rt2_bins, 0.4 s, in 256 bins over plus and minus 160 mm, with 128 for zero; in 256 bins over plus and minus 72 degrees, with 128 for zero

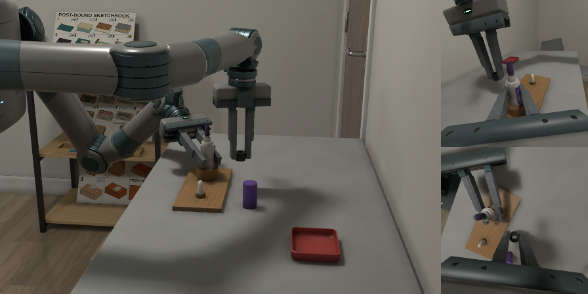R 679 -28 870, -1 0 -100, 97 24 -1, 24. L 604 -6 844, 49 -80 -34, -86 -52 0, 30. Base. Camera 678 -1363 1312, -3 95 -31, 100 4 0

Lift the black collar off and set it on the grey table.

0 145 120 88 128 128 59 255 128 128 128 128 128 128 255 128 128 128
